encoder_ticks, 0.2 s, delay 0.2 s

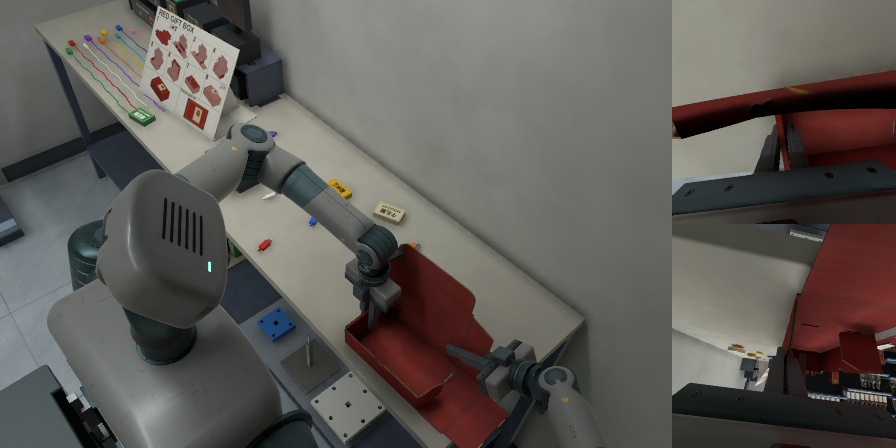R joints 58 43 -85 85 -47 42 -86, 601 -83 896, 0 87 -50, -100 0 0, 3. L joints 76 30 -103 107 -108 75 -99, 528 108 869, 0 0 -100, 0 -100 0, 13. Torso joints 808. Base. Camera -39 -393 1988, 46 51 -73, 74 -67 1
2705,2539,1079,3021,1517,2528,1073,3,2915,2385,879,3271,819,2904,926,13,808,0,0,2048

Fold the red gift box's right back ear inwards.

2716,2562,1082,3033,1518,2553,1072,23,2915,2385,878,3271,818,2904,925,2,808,0,0,2048
